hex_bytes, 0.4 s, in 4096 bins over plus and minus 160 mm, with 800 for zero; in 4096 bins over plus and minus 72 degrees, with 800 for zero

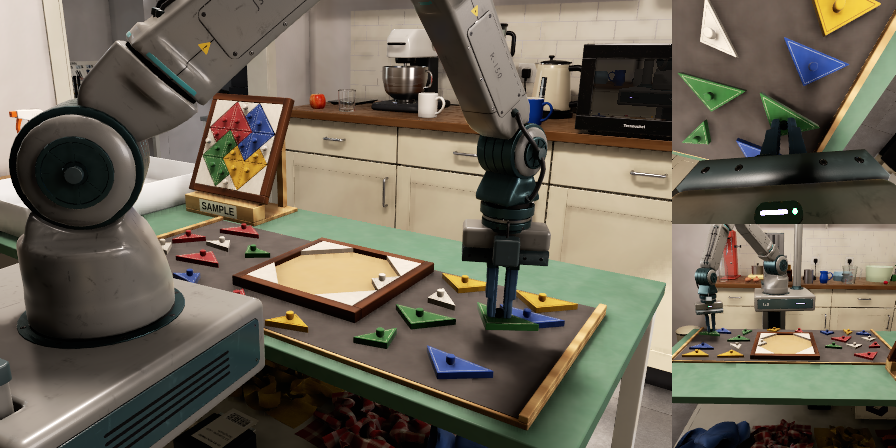R 227 358 771, 0 100 0, 98 0 -20, 10. Base. Camera 423, 0 29 96, 100 0 0

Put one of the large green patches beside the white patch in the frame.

B8D4C97347FE80391FFED800800800
